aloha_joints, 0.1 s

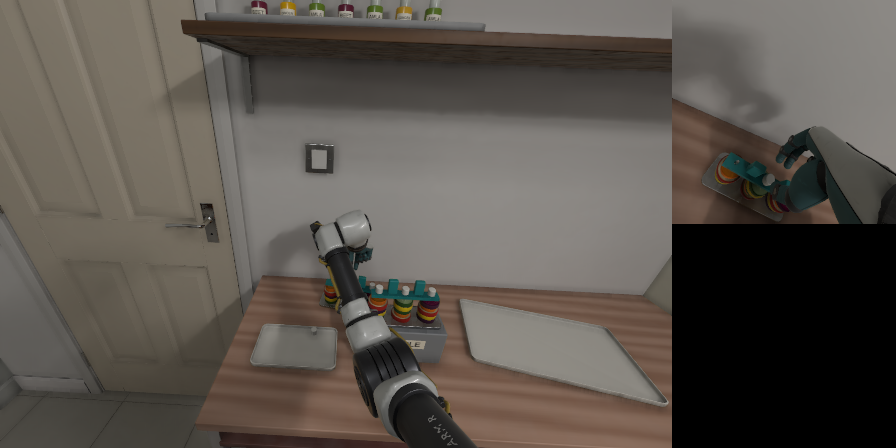R joints 57 17 64 -10 -86 33, 645 -451 142, 0 0 -100, 69 -72 0, 26, tips 15 26 124, 24 67 125, 6 67 126, -10 42 63, -21 39 57. Torso joints 292. Base. Camera 112 -52 622, 76 -48 -45, -52 -86 4
[0.988, 0.302, 1.109, -0.174, -1.503, 0.582, 0.27, 0.015, 0.026, 0.124, 0.024, 0.067, 0.125, 0.006, 0.067, 0.126, -0.010, 0.042, 0.063, -0.021, 0.039, 0.057, 0.292, 0.000, 0.000, 0.000]

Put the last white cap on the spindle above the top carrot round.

[0.995, 0.318, 1.199, -0.093, -1.562, 0.457, 0.26, 0.015, 0.027, 0.125, 0.024, 0.067, 0.125, 0.006, 0.067, 0.126, -0.010, 0.041, 0.064, -0.021, 0.039, 0.060, 0.292, 0.000, 0.000, 0.000]
